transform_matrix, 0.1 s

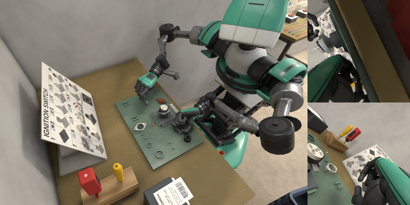R 598 -120 90, 59 14 -79, 64 51 57, 2, tips 17 34 106, 18 60 108, 6 43 74, -9 40 66, -22 39 59. L 516 99 25, 72 61 -33, -64 76 1, 0, tips 17 -39 106, 19 -54 108, 7 -44 68, -10 -41 61, -22 -40 55. Base. Camera 851 440 745, -34 -58 -74, -87 50 0
right matrix: -0.485 0.643 0.593 0.598 0.848 0.512 0.138 -0.120 -0.215 0.570 -0.793 0.090; gripper: 0.002; thumb: 0.017 0.034 0.106; index: 0.018 0.060 0.108; middle: 0.006 0.043 0.074; ring: -0.009 0.040 0.066; little: -0.022 0.039 0.059
left matrix: -0.258 -0.644 0.720 0.516 -0.206 0.765 0.610 0.099 -0.944 0.009 -0.330 0.025; gripper: 0.000; thumb: 0.017 -0.039 0.106; index: 0.019 -0.054 0.108; middle: 0.007 -0.044 0.068; ring: -0.010 -0.041 0.061; little: -0.022 -0.040 0.055
base: 0.000 0.000 0.000

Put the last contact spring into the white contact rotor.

right matrix: -0.485 0.643 0.593 0.598 0.848 0.512 0.138 -0.120 -0.215 0.570 -0.793 0.091; gripper: 0.003; middle: 0.006 0.043 0.075; little: -0.021 0.039 0.059
left matrix: -0.258 -0.644 0.720 0.518 -0.207 0.765 0.610 0.099 -0.944 0.008 -0.330 0.026; thumb: 0.017 -0.042 0.104; index: 0.020 -0.051 0.107; middle: 0.007 -0.044 0.069; little: -0.022 -0.040 0.054
